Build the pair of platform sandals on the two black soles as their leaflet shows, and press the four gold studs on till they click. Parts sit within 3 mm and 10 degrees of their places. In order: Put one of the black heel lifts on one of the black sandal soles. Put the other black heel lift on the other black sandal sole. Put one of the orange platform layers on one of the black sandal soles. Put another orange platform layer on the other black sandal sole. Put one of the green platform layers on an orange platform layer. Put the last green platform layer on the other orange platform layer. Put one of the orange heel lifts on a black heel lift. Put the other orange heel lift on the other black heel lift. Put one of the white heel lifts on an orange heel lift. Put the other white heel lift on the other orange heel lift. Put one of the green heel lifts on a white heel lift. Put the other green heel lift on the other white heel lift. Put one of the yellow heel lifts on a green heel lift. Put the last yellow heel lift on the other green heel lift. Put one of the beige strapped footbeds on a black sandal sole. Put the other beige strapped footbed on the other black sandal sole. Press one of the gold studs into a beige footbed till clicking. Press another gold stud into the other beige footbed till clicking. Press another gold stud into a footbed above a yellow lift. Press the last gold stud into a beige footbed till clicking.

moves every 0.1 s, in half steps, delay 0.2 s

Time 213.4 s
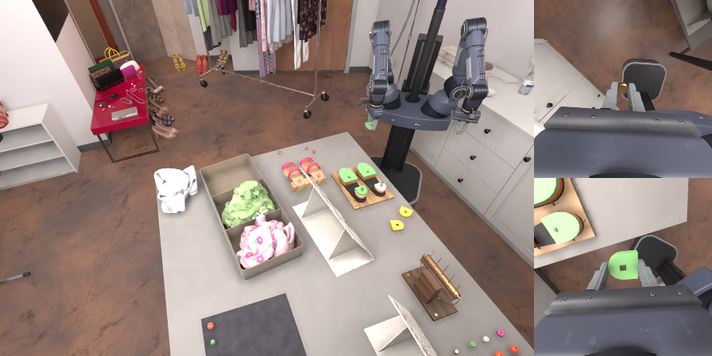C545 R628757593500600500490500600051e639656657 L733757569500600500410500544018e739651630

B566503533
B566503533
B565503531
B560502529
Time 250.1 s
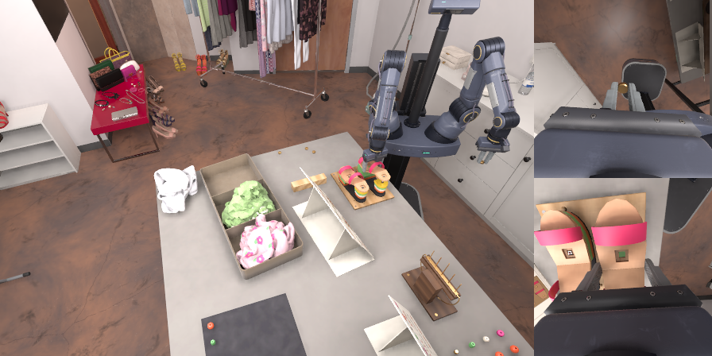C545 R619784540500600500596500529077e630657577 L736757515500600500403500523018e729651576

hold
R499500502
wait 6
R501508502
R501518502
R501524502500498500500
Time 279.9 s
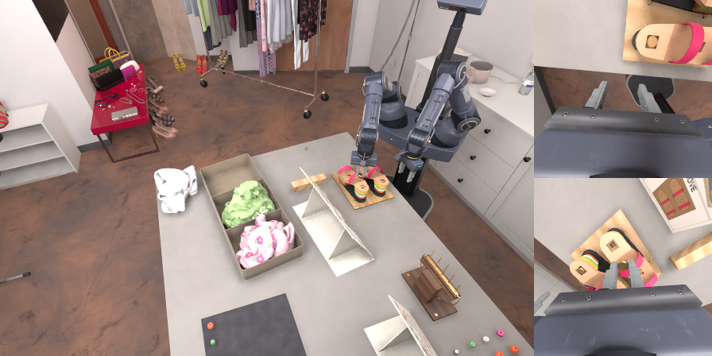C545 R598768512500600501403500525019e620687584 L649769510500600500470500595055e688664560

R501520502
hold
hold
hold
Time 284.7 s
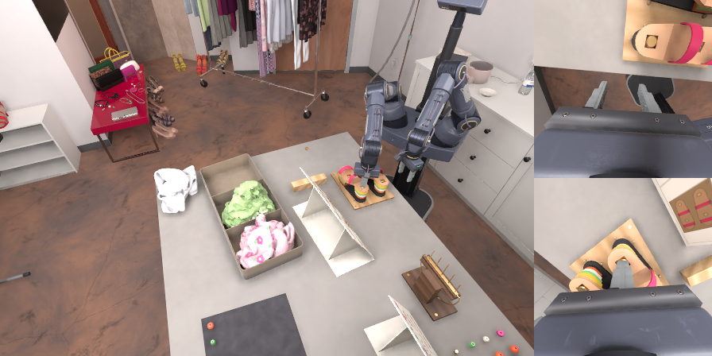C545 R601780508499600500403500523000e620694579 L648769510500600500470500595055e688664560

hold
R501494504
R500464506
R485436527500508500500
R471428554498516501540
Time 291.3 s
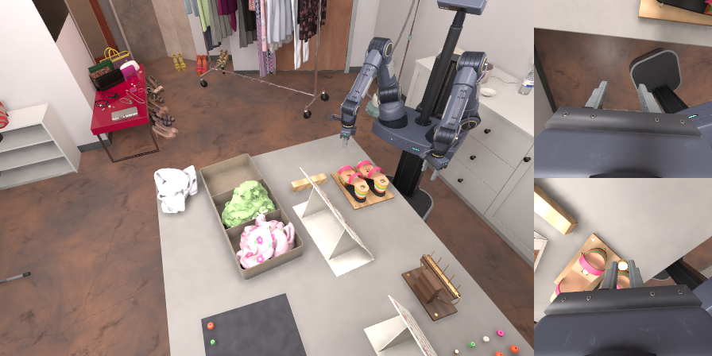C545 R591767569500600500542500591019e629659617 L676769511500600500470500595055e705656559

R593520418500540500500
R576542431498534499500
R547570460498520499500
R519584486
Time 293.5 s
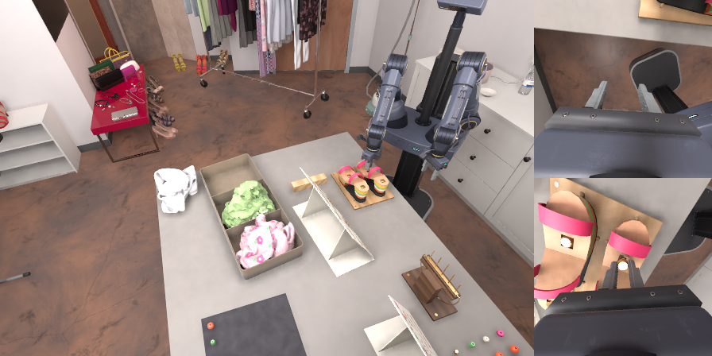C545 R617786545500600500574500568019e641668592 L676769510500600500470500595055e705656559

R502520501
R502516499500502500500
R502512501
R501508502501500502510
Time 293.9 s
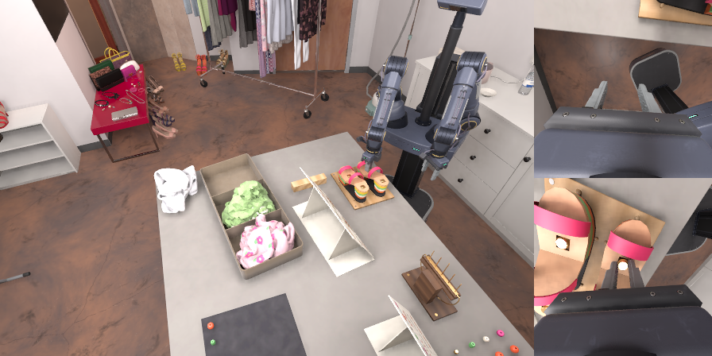C545 R617789545500600500574500568019e640670590 L676769510500600500470500595055e705656559

R501502502500500500508
R501500502500500500500
hold
hold
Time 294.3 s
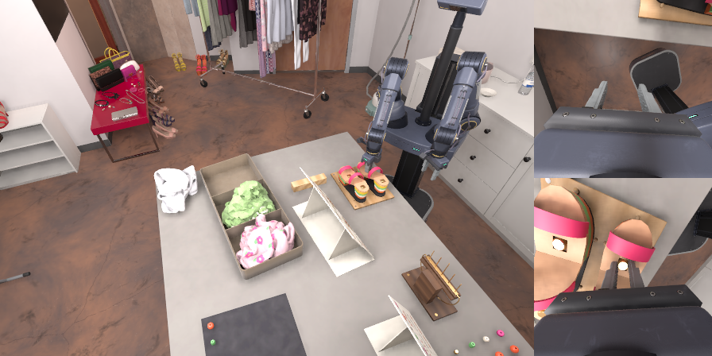C545 R618791545500600500574500567019e640671588 L676769510500600500470500595055e705656559

hold
hold
hold
hold
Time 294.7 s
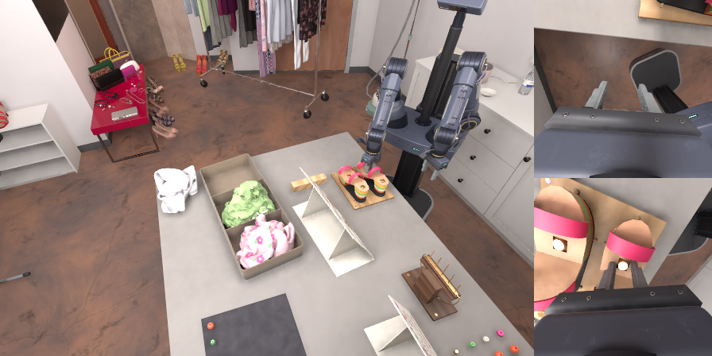C545 R617791545500600500574500567027e640671588 L676769510500600500470500595055e705656559

R501494502
R501488502
R501486502
R501488504
R501492504
Re493500504
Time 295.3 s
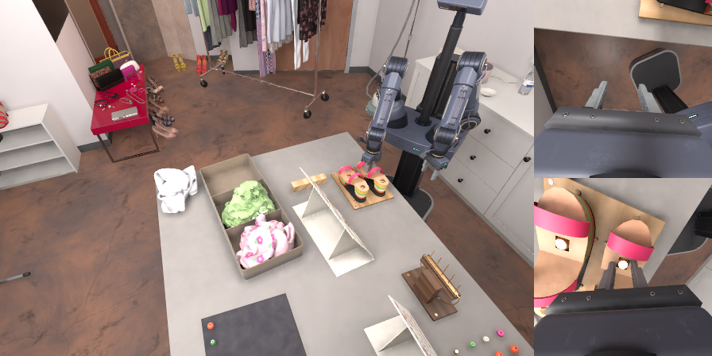C545 R617789545500600500574500567027e641670589 L676769510500600500470500595055e705656559

hold
R501500502500500500473
hold
hold
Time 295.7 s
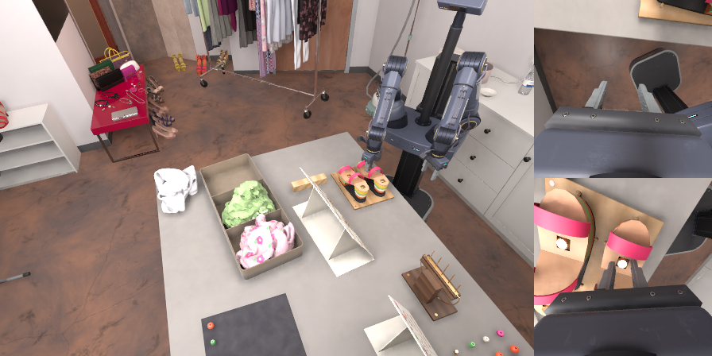C545 R617789546500600500574500567027e640669590 L676769510500600500470500595055e705656559

hold
hold
hold
hold
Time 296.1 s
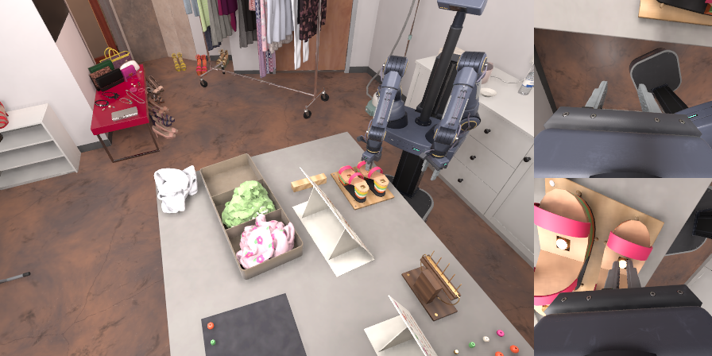C545 R617789546500600500574500567004e640670590 L676769510500600500470500595055e705656559

R500504500
R500510500
R501514502
R503516503
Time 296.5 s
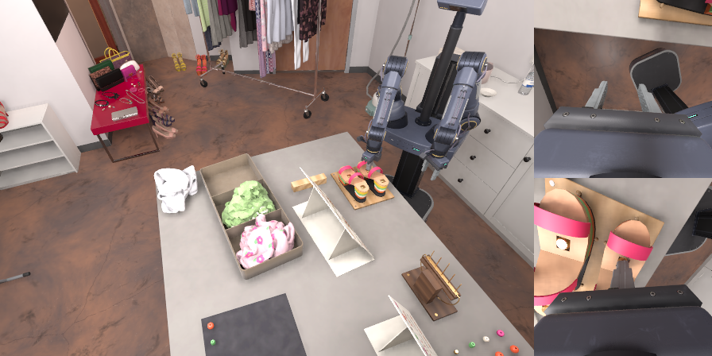C545 R617789546500600500574500567000e640670590 L676769510500600500470500595055e705656559

R503520503
R501524504
R501524504
hold
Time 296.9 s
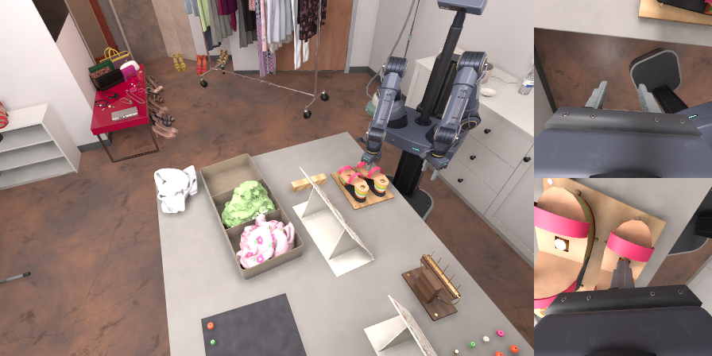C545 R617790545499600500574500567000e639670589 L677769511500600500470500595055e705656559

hold
R501492504
R501456502
R501408502
R501382510
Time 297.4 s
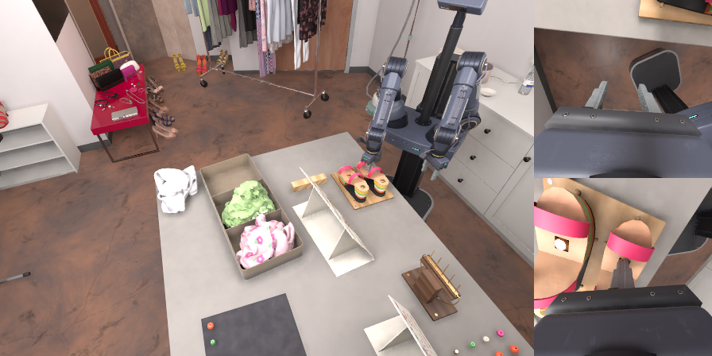C545 R617790545500600500574500567000e640670590 L676770510500600500470500595055e705656559

R493398550
R480424591500500500540
R474446617500500500540
R474456623500500500540
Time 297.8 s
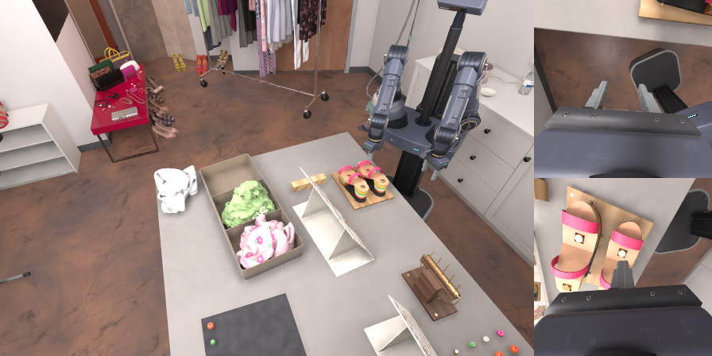C545 R617770549500600500574500567000e643660603 L677769510500600500470500595055e705656559

R473460628502500499540
R475462625502500499540
R476464615502500499540
R481470597502500499540
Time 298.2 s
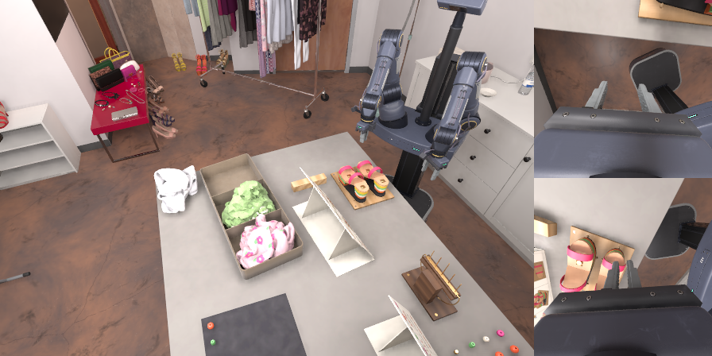C545 R611760574500600499574500567020e641652628 L676769511500600500470500595055e705656559

R486478570502500501540
R492486546502500501540
R497494519502500499532
R500498508500500500500
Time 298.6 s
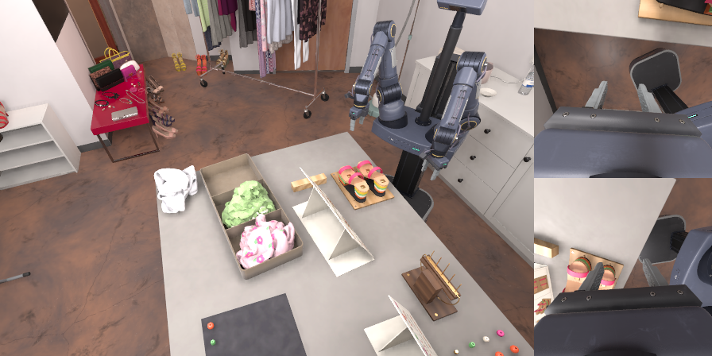C545 R607753594500600500574500567078e640652651 L676769511500600500470500595055e705656559

hold
hold
hold
hold
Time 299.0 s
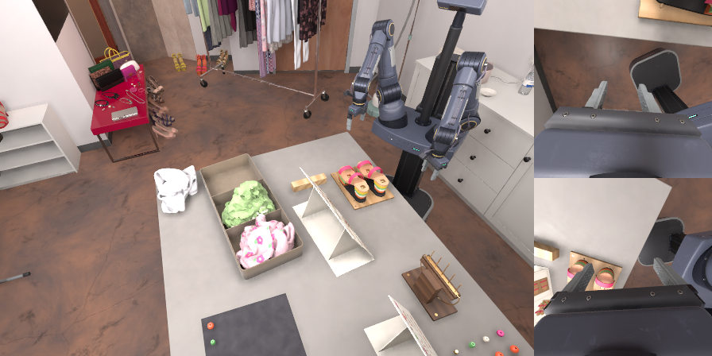C545 R606753597500600500574500567110e640653655 L676769510500600500470500595055e705656559

hold
hold
hold
hold
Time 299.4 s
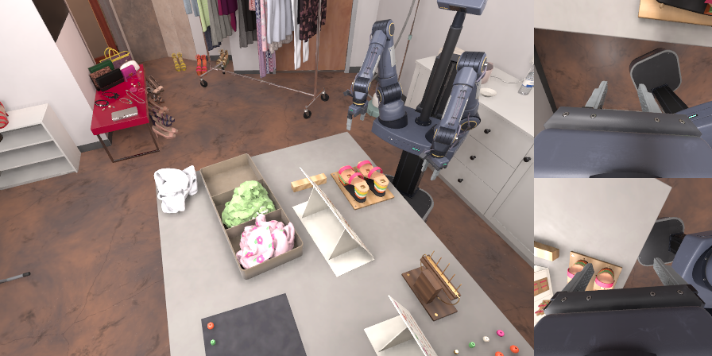C545 R606753597500600500574500567110e640653654 L676769511500600500470500595055e705656559

hold
hold
hold
hold
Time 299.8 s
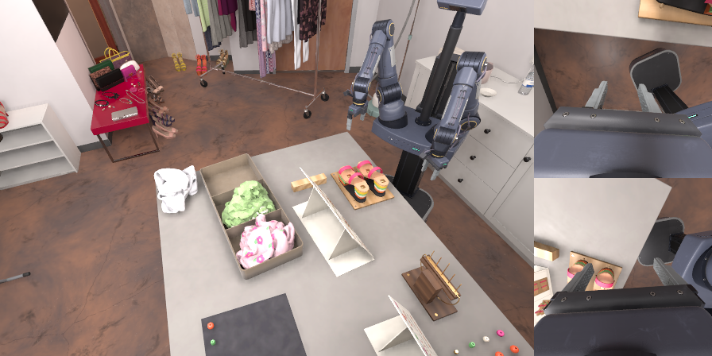C545 R606753597500600500574500567110e640653654 L676769511500600500470500595055e705656559

done
